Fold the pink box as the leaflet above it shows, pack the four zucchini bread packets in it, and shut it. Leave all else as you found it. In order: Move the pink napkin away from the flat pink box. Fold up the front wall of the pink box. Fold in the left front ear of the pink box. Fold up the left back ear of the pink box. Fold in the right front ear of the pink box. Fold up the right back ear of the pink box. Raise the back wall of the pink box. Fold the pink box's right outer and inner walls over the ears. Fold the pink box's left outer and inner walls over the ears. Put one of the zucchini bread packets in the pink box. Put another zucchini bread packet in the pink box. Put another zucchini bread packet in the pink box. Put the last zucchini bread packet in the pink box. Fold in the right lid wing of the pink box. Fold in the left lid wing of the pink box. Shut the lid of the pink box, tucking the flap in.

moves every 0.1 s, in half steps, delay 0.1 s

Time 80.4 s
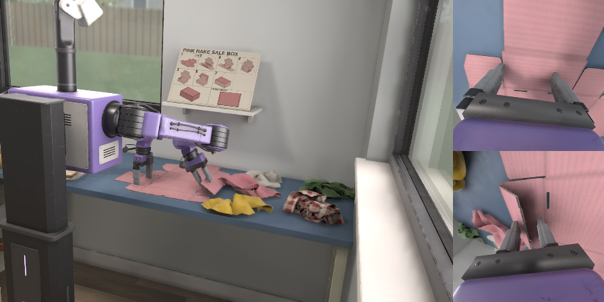C514 R490645671545589504413542526036e498575595 L417653688501600500536500593094e336577683

R486520509498506549500
R486522509498504549500
R487524509498504549500
R489526510497504547500
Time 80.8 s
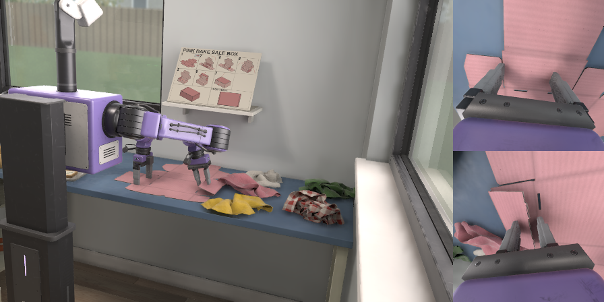C514 R488647672522597502406521528036e498575593 L417653688501600500536500593094e336577683

R492530508497504545500
R496532509498502541500
R498532508500502533500
R501528506502500525500
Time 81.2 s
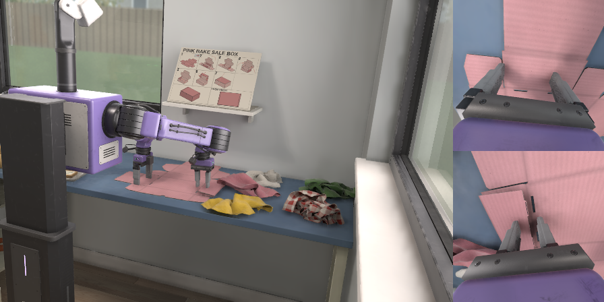C514 R487650672502600500404501529036e498576592 L417653688501600500536500593094e336577683

hold
hold
hold
hold
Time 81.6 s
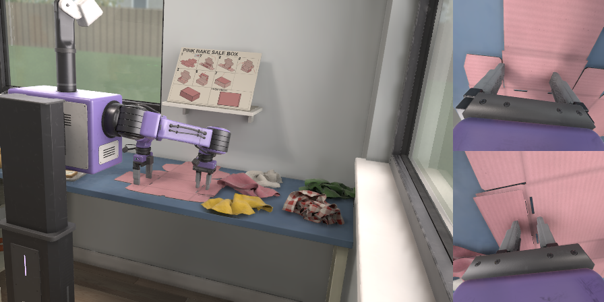C514 R487651672496600501404496529036e498576592 L417653688501600500536500593094e336577683

hold
R498514501 L497532497
R493514496 L491532494
R486514490 L484532488
R479514487 L478532482
R473514485e501508486 L471532483
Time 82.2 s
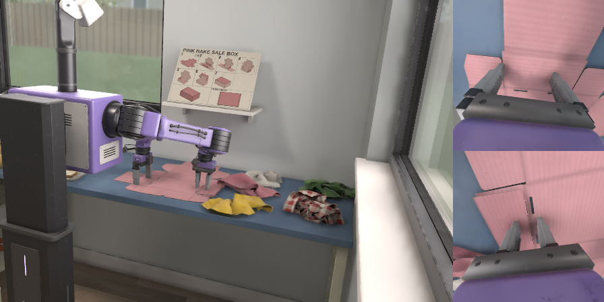C514 R486651671496600502404496529036e499576590 L416653687501600500536500593094e335577683

R470514489 L468532486
R469514492 L467532492
R467514498 L466532498
R467514502 L464532504
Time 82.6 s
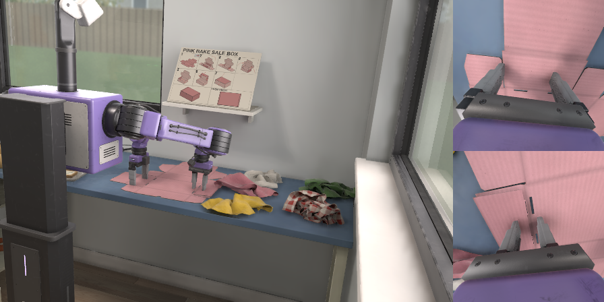C514 R482651669497600502404496529036e499576589 L412653685501600500536500593094e331576685

R466514506 L464532506
R468514507 L466532506e468516503
R472514506 L471532507
L478532505
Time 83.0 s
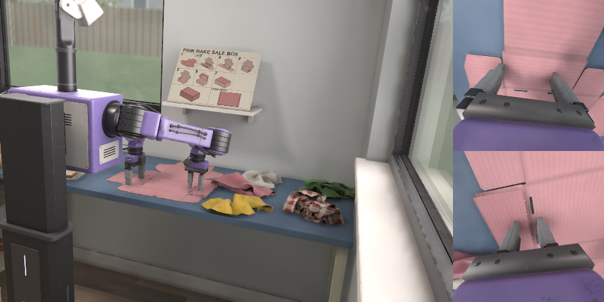C514 R477651670497600502404496529036e499576590 L408653685501600500536500593094e327575685

hold
hold
hold
hold
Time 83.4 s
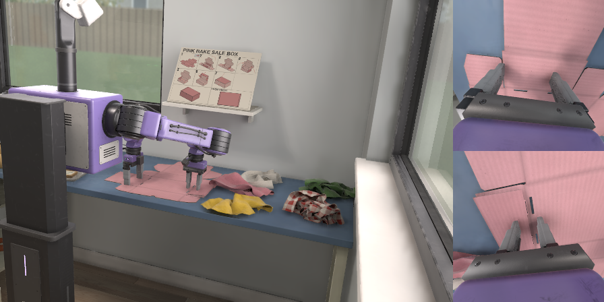C514 R476651670497600502404496529036e498576591 L407653685501600500536500593094e325575686

hold
hold
hold
hold
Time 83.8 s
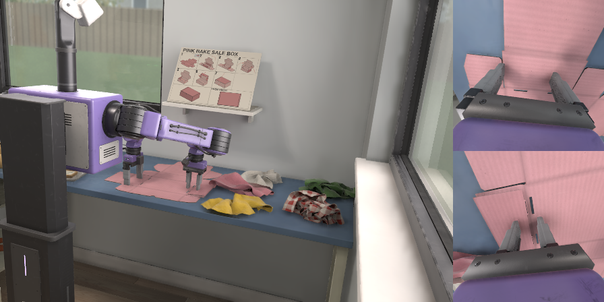C514 R476651670497600502404496529036e498576591 L407653685501600500536500593094e325575686

hold
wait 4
R495514505
R488514505 L486532505
R480514507 L478530507
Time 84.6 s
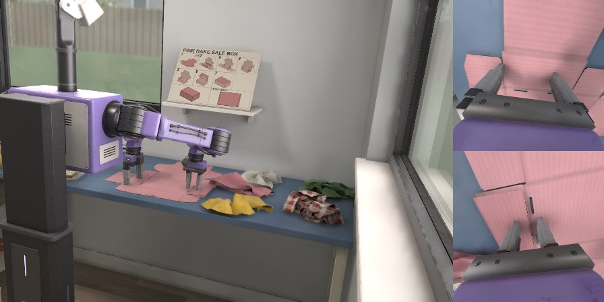C514 R476651670497600502404496529036e498576591 L406653685501600500536500593094e325575686

R467514508499502504500 L465530510
R456514510 L455530514
R450514511 L449530514
R446514510e492514517 L445530515e451512500
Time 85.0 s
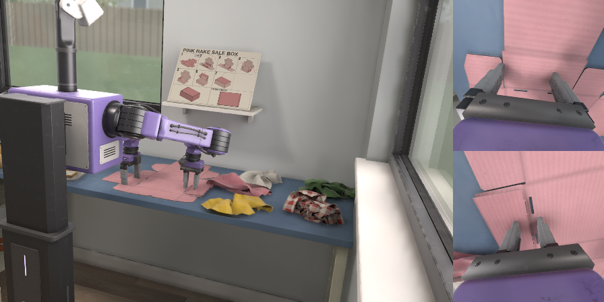C514 R471651670497600502404496529036e498577593 L402653686501600500536500593094e321574686

R446514510 L445530515
R446514510 L445530515500500500500
R446514510 L445530513
R449514508 L445530513
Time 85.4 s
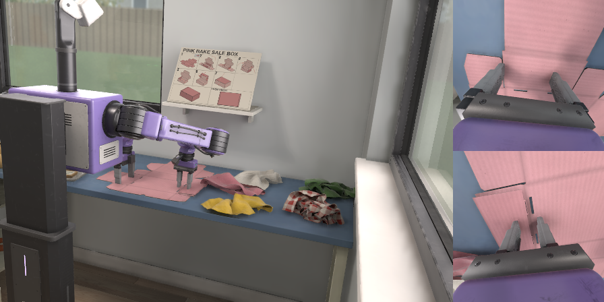C514 R464651671496600502405496530036e497578596 L395653688501600500536500593094e314574687

R457512508503500511500 L452530511
R469510507508500518500 L461530509
R485506503513500530500 L473530508
R500504500518500537495e517510440
